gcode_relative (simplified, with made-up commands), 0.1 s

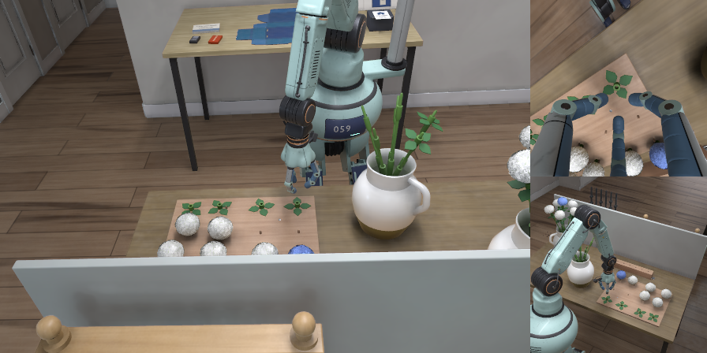R 324 -216 94, -1 0 -100, 95 33 -1, 35, tips 0 -26 146, 22 12 146, -22 13 146. Base. Camera 1308 -394 930, -78 6 -63, 13 99 -6

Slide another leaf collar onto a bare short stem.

G91 G1 X-0.9 Y-0.6 Z-9.0 A0.2 B-0.2 C0.0 S34.8
